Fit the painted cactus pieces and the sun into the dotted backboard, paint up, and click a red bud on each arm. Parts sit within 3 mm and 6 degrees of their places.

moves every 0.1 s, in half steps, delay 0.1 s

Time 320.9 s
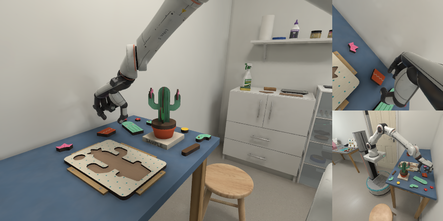C517 R447567433502598517409495542038t521525667i522607668m509562605r486557594l469555585e540455346

R490516498503500499500
R480534495503502499500
R482536496
R487524499
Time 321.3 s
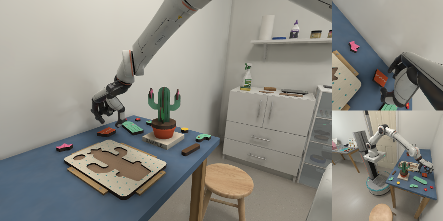C517 R444573432504598518410496542038t521525667i522607668m509562605r486557594l469555585e537459347

R495520497
R499524497
R503520499
R502514501
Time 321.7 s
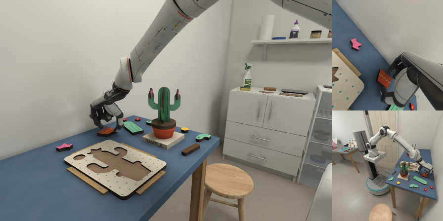C517 R443578432503598518410495542038t521525667i522607668m509562605r486557594l469555585e535462348

R503512499
R503510499
R503506499
hold
